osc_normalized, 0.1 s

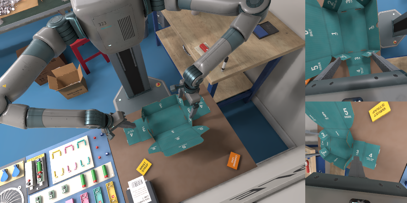R 495 -116 91, 1 50 -86, 0 -86 -50, 0. L 504 187 88, 1 -11 -99, -100 1 -1, 124. Base. Camera 890 -40 999, -47 7 -88, 36 92 -12

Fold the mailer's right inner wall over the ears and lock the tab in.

[0.003, -0.103, -0.011, -0.146, -0.002, -0.006, 1.00, 0.000, 0.000, 0.000, 0.000, 0.000, 0.000, -0.94, 0.000, 0.000, 0.000]
